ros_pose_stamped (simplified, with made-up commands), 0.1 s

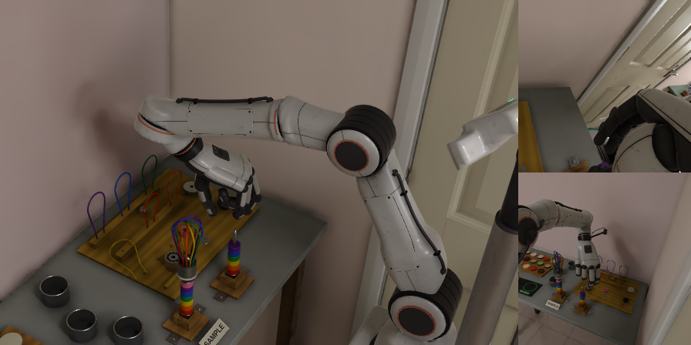R 539 -54 183, -2 0 -100, -79 -62 1, 30, tips 21 41 177, 34 92 178, 9 92 178, -14 57 94, -30 56 85. Base. Camera -148 1135 1395, 36 -69 -63, -86 -50 6
pose: {position: {x: 0.5385, y: -0.0541, z: 0.1833}, orientation: {x: 0.899, y: -0.437, z: -0.007, w: 0.005}}
gripper: {position: 0.0301}
thumb: {thumb_x: 0.0214, thumb_y: 0.0408, thumb_z: 0.1769}
index: {index_x: 0.0338, index_y: 0.0924, index_z: 0.1778}
middle: {middle_x: 0.0085, middle_y: 0.0921, middle_z: 0.1781}
ring: {ring_x: -0.0142, ring_y: 0.0573, ring_z: 0.0939}
little: {little_x: -0.0302, little_y: 0.0558, little_z: 0.0846}
base: {forward: 0.0000, left: 0.0000, turn_left: 0.000}

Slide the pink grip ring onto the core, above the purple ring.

pose: {position: {x: 0.5771, y: -0.0690, z: 0.1453}, orientation: {x: 0.924, y: -0.381, z: -0.002, w: 0.009}}
gripper: {position: 0.0304}
thumb: {thumb_x: 0.0208, thumb_y: 0.0409, thumb_z: 0.1769}
index: {index_x: 0.0338, index_y: 0.0927, index_z: 0.1778}
middle: {middle_x: 0.0085, middle_y: 0.0913, middle_z: 0.1781}
ring: {ring_x: -0.0143, ring_y: 0.0573, ring_z: 0.0938}
little: {little_x: -0.0305, little_y: 0.0559, little_z: 0.0843}
